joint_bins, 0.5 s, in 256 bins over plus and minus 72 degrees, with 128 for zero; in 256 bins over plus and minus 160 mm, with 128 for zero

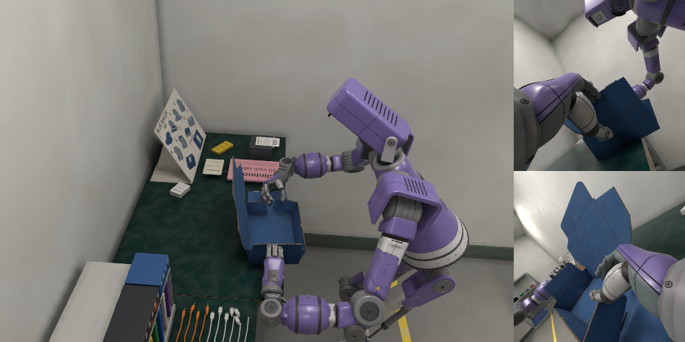R joints 35 44 -13 88 131 -63 -16, 447 -168 875, -30 93 -20, 94 33 13, 30, tips 16 24 124, 21 70 126, 4 70 125, -13 70 121. L joints 43 38 -10 77 137 -90 -92, 436 178 884, 1 -88 -47, -1 47 -88, 70, tips 15 -5 124, 21 -89 126, 4 -89 126, -12 -90 122. Torso joints 394. Base. Camera 479 1323 2065, 3 -82 -58, -100 -6 4

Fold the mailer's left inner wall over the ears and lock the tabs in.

126 126 130 129 127 131 125 59 128 133 127 128 126 128 128 125 128 128 127 128 128 128 128 128 128 128 128 185 128 128 128 128 128 128 127 129 128 128 128 128 128 128 128 128
